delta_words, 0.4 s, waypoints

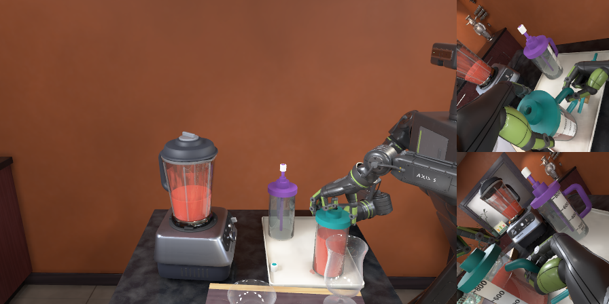R 305 576 1008, -51 17 -84, -86 -1 52, 0, tips 15 36 123, 22 46 122, 4 46 122, -10 43 56, -22 42 51. L 289 500 928, -1 100 1, 77 2 -64, 89, tips 23 -1 125, 21 -107 124, 3 -103 125, -10 -43 56, -22 -42 51. Base. Camera 1604, 0 31 95, 100 1 0

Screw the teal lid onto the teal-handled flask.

R cw 1t504528487i498492496m501492495r500500500l500500500 L left 2 cw 2 close 15t477470497i502526505m505525499r500500500l501501501 B500500500
